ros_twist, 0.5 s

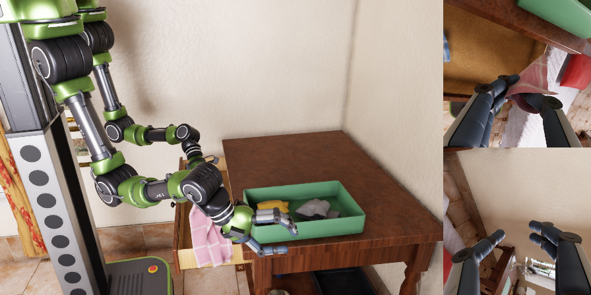R 582 -610 1012, 90 -28 -32, 34 2 94, 40, tips 0 -29 145, 12 28 147, -12 28 146. L 434 -134 845, 13 -25 -96, 10 -96 27, 0, tips 0 1 143, 12 -4 147, -12 -4 148. Base. Camera 369 -1182 1542, 12 89 -43, 99 -16 -5

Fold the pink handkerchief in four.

right_twist: {linear: {x: 0.000, y: 0.000, z: 0.000}, angular: {x: 0.00, y: 0.00, z: 0.00}}
right_gripper: {position: 0.040}
right_thumb: {thumb_x: 0.000, thumb_y: 0.000, thumb_z: 0.000}
right_index: {index_x: 0.000, index_y: 0.000, index_z: 0.000}
right_middle: {middle_x: 0.000, middle_y: 0.000, middle_z: 0.000}
left_twist: {linear: {x: 0.002, y: 0.056, z: -0.044}, angular: {x: -0.06, y: 0.00, z: -0.12}}
left_gripper: {position: 0.000}
left_thumb: {thumb_x: 0.000, thumb_y: 0.000, thumb_z: 0.000}
left_index: {index_x: 0.000, index_y: 0.000, index_z: 0.000}
left_middle: {middle_x: 0.000, middle_y: 0.000, middle_z: 0.000}
cmd_vel: {linear: {x: 0.000, y: 0.000}, angular: {z: 0.000}}
